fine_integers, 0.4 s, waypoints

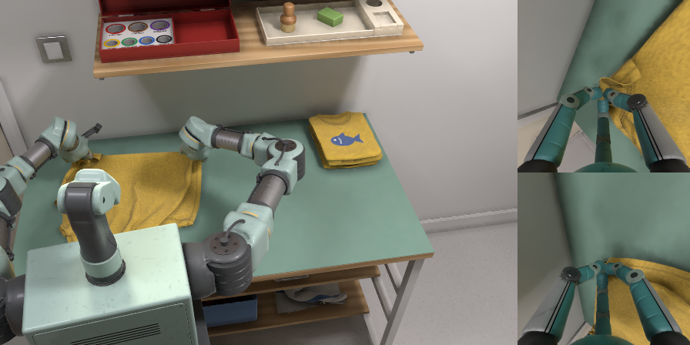R 677 -251 865, 57 -5 -82, -66 56 -50, 1, tips 0 -6 147, 2 7 147, -11 4 141. L 771 108 850, 54 -5 -84, -50 -83 -27, 1, tips 0 6 147, 7 -6 147, -8 -6 147. Base. Camera -563 -117 1993, 69 -19 -70, -25 -97 1
67705,-25085,86458,-11951,22983,-4434,55,0,-593,14716,229,710,14703,-1081,376,14092,77119,10757,85048,-27695,8760,-8435,106,0,632,14693,729,-551,14713,-827,-584,14691,0,0,0

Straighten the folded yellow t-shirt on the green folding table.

67764,-25082,86491,-12130,22902,-3844,2433,0,2047,12883,-2732,-1584,11823,734,-393,12934,77272,10820,84761,-27690,8752,-8445,3361,0,-2033,12838,-2407,1365,11955,2286,1342,11940,1,0,0
